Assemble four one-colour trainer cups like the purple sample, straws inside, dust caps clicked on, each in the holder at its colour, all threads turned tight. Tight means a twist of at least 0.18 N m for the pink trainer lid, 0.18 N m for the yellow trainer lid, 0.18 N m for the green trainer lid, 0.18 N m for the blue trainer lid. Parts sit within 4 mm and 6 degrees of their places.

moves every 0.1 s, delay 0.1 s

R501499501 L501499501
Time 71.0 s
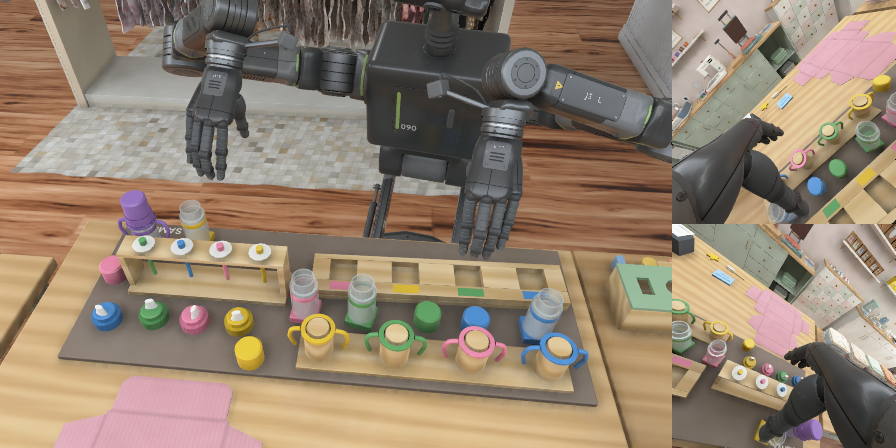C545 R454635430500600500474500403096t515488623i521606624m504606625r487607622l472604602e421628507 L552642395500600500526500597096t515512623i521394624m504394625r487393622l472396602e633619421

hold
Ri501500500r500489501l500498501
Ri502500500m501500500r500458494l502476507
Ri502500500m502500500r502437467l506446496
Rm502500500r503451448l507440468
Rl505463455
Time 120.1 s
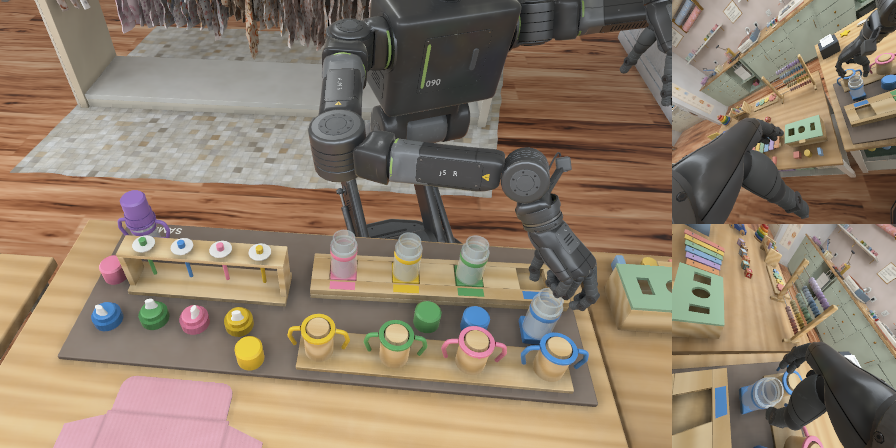C545 R592675388500600500572500431060t515509624i524584625m506585625r490540566l479539559e500632431 L642625468500600500470500595096t515512623i521394624m504394625r487393622l472396602e691613533

R499519501
R499527500e499512501
R499528500e500511501
R499522501
R499514501t500506500i500494500m500494500
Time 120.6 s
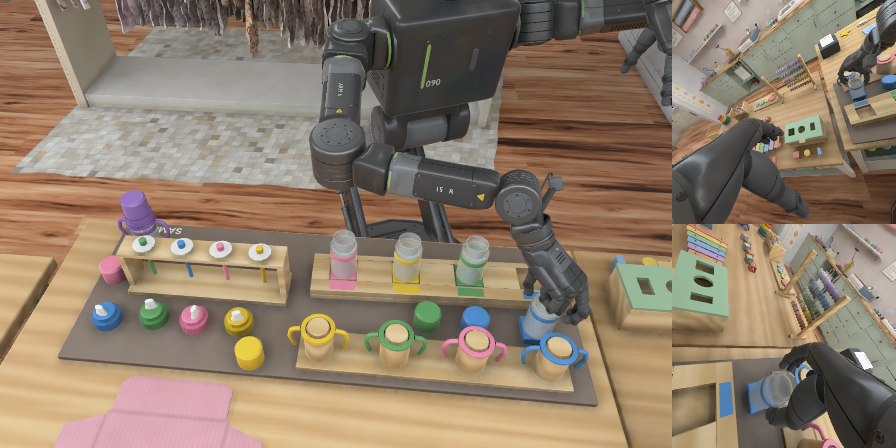C545 R592686388500600501573500431060t515509624i524584625m506585625r490540566l479539559e500637431 L642625468500600500470500595096t515512623i521394624m504394625r487393622l472396602e691613533

R499506501t500511500i500489500m500489500
Rt500505500i500498500m500498500
Rt501516497i499493499m500494498r500500498l500500498
Rt502529493i498487498m500488496r500500497
Rt503536489i498481496m500482494r500500497l501500497
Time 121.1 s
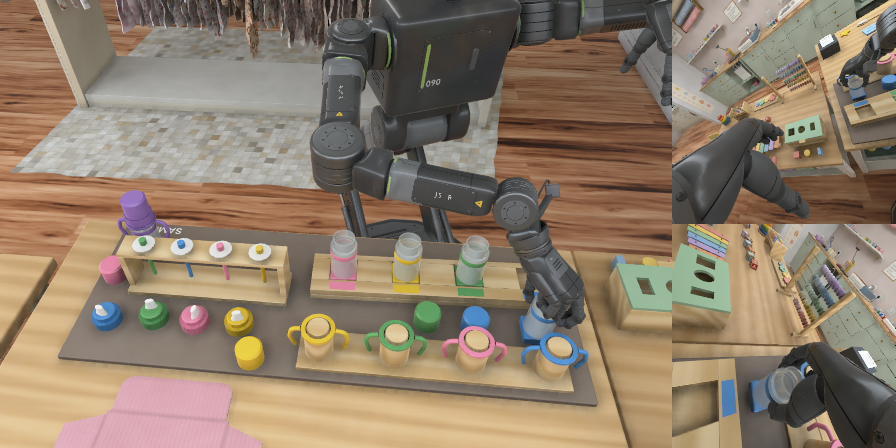C545 R592689388501600501573500431045t515518624i524578625m506578625r490540565l479539558e500639432 L642625468500600500470500595096t515512623i521394624m504394625r487393622l472396602e691613533

Rt503534490r500500497
Rt503536488i498478495m499480494r500500497l501501498
Rr500500497l500500498
Rt503534489i498480496m500481495r500500497l500500498
Rt502532491i498482497m500483496l500500498
Rt502529492i498484497m500485496r500501497l500501498
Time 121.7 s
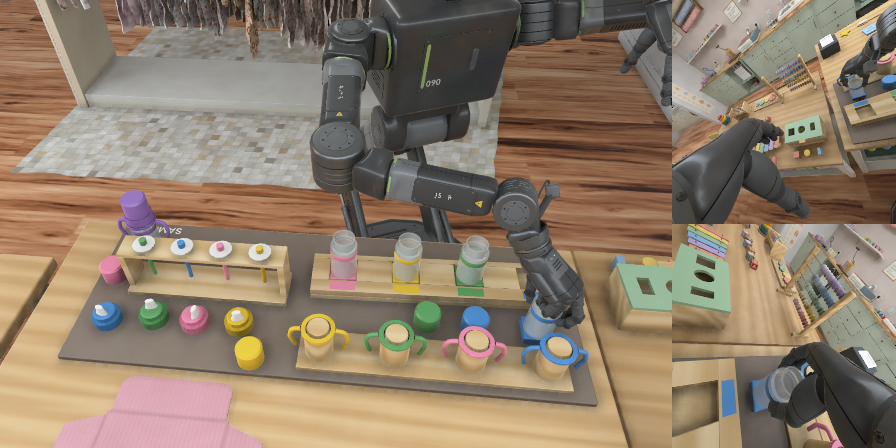C545 R592689388501600501573500431043t515518624i524576625m506577625r490540560l479540554e500639432 L642625468500600500470500595096t515512623i521394624m504394625r487393622l472396602e691613533

Rt501527493i498486497m500486496l500501498
Rt501523495i498487498m500488497r500501498l500501498
Rt501521495i498488498m500489497r500501499
R498498501t501520496i499489498m500490498r500501499l500501499
R498493501t501519496r500501499
R499486502t501524495i499487498m501488497r499501499
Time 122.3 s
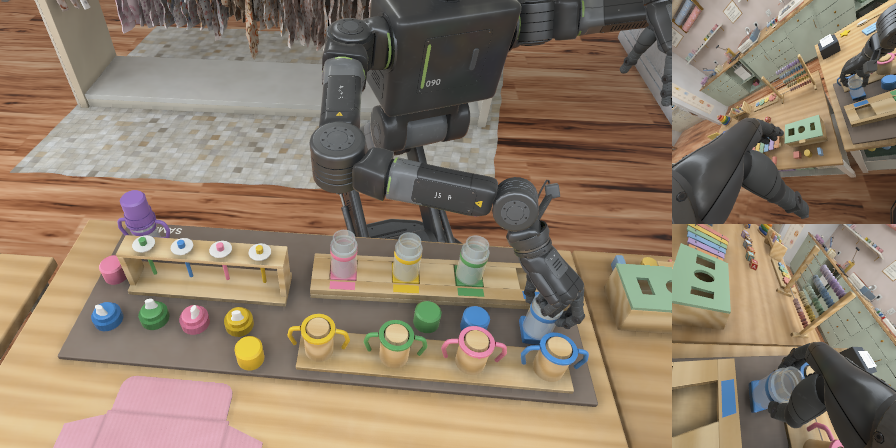C545 R592689388501600501573500431044t515517624i524576625m506577625r490542556l478542551e499639432 L642625468500600500470500595096t515512623i521394624m504394625r487393622l472396602e691613533

R500476507t501526494m500487497
R501469515500499500500t502528493i498486497m500487496
R504470530r500501500
R506478544500499500500e498486499
R507489551500499500500
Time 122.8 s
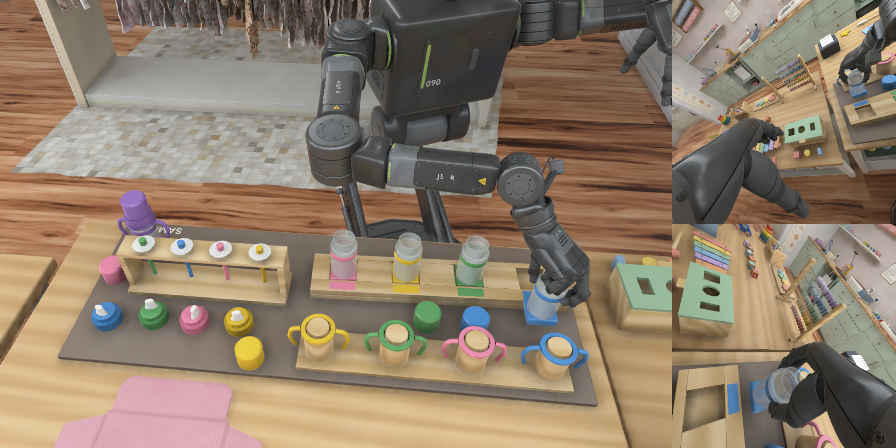C545 R594677397501600500573500432044t515517624i524576625m506577625r490543556l478542551e498633431 L642625468500600500470500595096t515512623i521394624m504394625r487393622l472396602e691613533

R506498550
R505507537500499501500
R503513522
R500511509501499500500
R499505503
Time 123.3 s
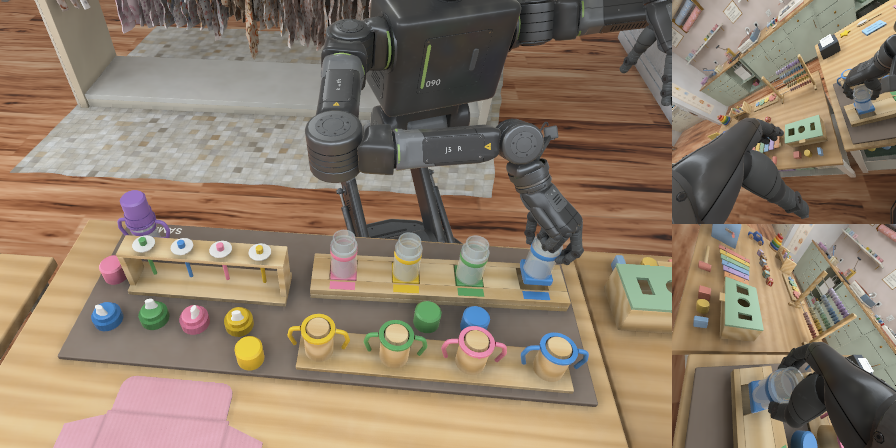C545 R596678415500600500574500433044t515517624i524576625m506576625r490543556l478542551e498633431 L642625468500600500470500595096t515512623i521394624m504394625r487393622l472396602e691613533

hold
R499499500
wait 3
R499499501
R499501501
R499502501499500499500
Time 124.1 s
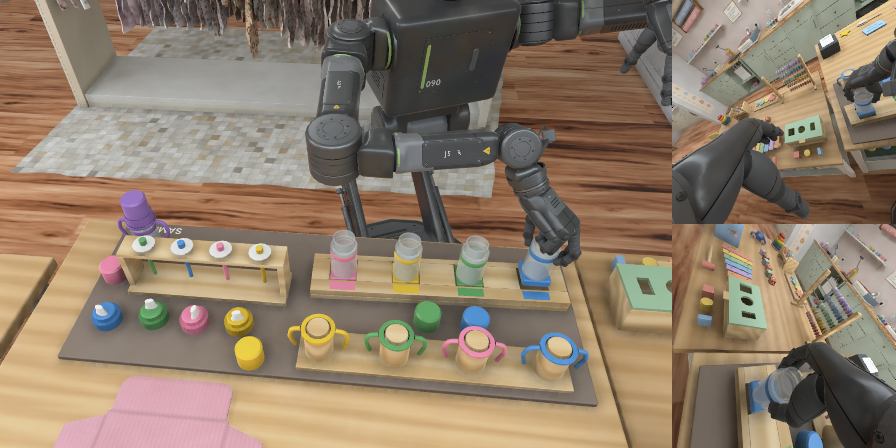C545 R596680415500600501574500433044t515517624i524576625m506576625r490543556l478542551e498635431 L642625468500600500470500595096t515512623i521394624m504394625r487393622l472396602e691613533

R499502501
R498502501500499499500
R498503501
R499504501
R499505501
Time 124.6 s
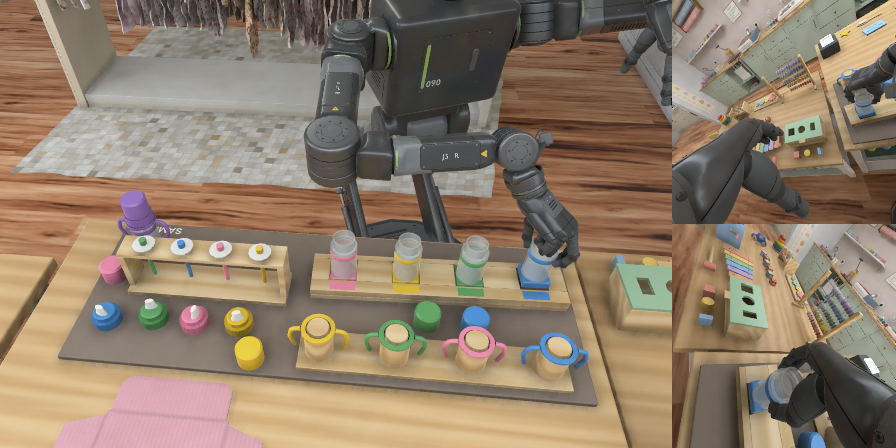C545 R596682415501600500575499434044t515517624i524576625m506576625r490543556l478542551e497636431 L642625468500600500470500595096t515512623i521394624m504394625r487393622l472396602e691613533

R499505500
R499505500
R499504501
R499504501
R499503501t501514498i499493499m500494499
